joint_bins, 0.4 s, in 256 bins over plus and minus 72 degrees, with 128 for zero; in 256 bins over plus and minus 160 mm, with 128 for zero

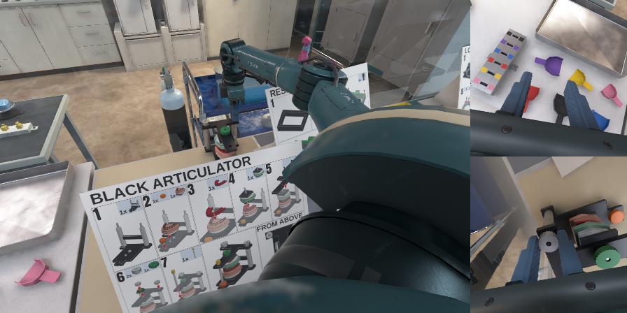R joints 72 56 -68 46 -102 88 117, 520 -558 989, 0 -1 -100, -78 62 0, 24. L joints 82 81 -77 105 -98 52 12, 541 388 1140, 68 -18 -71, -26 -97 0, 43. Torso joints 486. Base. Head -49 43. Camera 83 -63 1419, 48 -55 -69, -75 -66 0

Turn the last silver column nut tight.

128 128 128 128 127 128 129 43 128 128 128 128 128 128 128 100 128 128 128 128 128 128
